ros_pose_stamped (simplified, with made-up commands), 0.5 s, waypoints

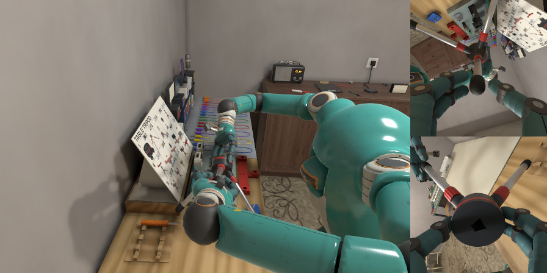R 447 8 255, 3 89 -45, 51 -40 -76, 56, tips 0 -39 145, 12 35 146, -12 34 146. L 461 197 328, -6 -94 -34, 88 -21 42, 26, tips 0 22 146, 12 -21 147, -12 -21 147. Base. Camera 453 751 747, 6 -88 -47, -100 -8 1
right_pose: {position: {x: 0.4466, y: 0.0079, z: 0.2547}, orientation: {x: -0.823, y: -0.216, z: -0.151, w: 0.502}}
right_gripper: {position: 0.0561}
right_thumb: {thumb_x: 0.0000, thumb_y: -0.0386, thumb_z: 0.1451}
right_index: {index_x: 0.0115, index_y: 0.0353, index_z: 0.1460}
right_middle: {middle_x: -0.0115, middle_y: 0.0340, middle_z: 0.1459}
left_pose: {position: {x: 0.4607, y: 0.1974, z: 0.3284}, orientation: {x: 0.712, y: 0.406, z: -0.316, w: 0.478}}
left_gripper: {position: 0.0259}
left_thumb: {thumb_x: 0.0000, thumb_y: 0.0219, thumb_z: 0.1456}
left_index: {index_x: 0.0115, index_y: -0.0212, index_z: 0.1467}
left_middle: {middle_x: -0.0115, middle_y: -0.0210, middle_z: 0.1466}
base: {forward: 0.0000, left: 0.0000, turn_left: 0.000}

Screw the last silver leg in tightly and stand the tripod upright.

right_pose: {position: {x: 0.4462, y: 0.0078, z: 0.2555}, orientation: {x: -0.823, y: -0.215, z: -0.148, w: 0.504}}
right_gripper: {position: 0.0418}
right_thumb: {thumb_x: 0.0000, thumb_y: -0.0002, thumb_z: 0.1324}
right_index: {index_x: 0.0115, index_y: 0.0042, index_z: 0.1364}
right_middle: {middle_x: -0.0115, middle_y: 0.0032, middle_z: 0.1364}
left_pose: {position: {x: 0.4608, y: 0.1987, z: 0.3263}, orientation: {x: 0.404, y: 0.714, z: -0.514, w: 0.251}}
left_gripper: {position: 0.0267}
left_thumb: {thumb_x: 0.0000, thumb_y: 0.0218, thumb_z: 0.1457}
left_index: {index_x: 0.0115, index_y: -0.0213, index_z: 0.1469}
left_middle: {middle_x: -0.0115, middle_y: -0.0204, middle_z: 0.1464}
base: {forward: 0.0000, left: 0.0004, turn_left: 0.000}
